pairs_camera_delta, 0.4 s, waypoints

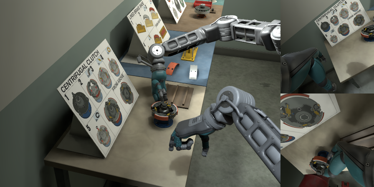R 84 27 1300, 16 61 -78, -2 79 61, 22, tips 15 21 125, 15 73 126, 6 43 74, -10 41 66. L 139 165 926, 0 84 54, 97 13 -20, 56, tips 15 2 124, 15 -95 126, 6 -43 74, -10 -40 66. Base. Camera 802, 1 -84 -55

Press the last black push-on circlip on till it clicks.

R: position x=-4 y=+7 z=+4 grip=-19 thumb thumb_x=+0 thumb_y=+0 thumb_z=-1 index index_x=+2 index_y=-15 index_z=-4 middle middle_x=+0 middle_y=+0 middle_z=+0 ring ring_x=+0 ring_y=+0 ring_z=+0 | L: position x=-1 y=+0 z=+0 grip=+1 thumb thumb_x=+0 thumb_y=+0 thumb_z=+0 middle middle_x=+0 middle_y=+0 middle_z=+0 ring ring_x=+0 ring_y=+0 ring_z=+0 | base forward=+0 left=+0 turn_left=+0.0
